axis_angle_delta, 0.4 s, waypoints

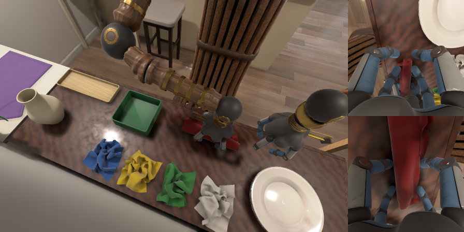R 483 74 24, -10 0 -99, -68 73 7, 95, tips 0 -57 179, 57 0 179, 0 58 178, -58 0 179. L 485 277 129, 0 0 -100, 71 71 0, 50, tips 0 35 178, 35 0 179, 0 -35 179, -35 0 178. Base. Camera 817 0 745, -44 -15 -88, -36 93 2

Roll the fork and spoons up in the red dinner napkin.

right position: 0.0 0.0 0.0; gripper: 8.7; thumb: 0.0 0.5 0.0; index: -0.7 0.0 0.0; middle: 0.0 -0.5 0.0; ring: 0.6 0.0 0.0
left position: 0.0 0.0 0.0; gripper: 5.0; thumb: 0.0 0.0 0.0; index: 0.0 0.0 0.0; middle: 0.0 0.0 0.0; ring: 0.0 0.0 0.0
base: 0.0 0.0 0.0
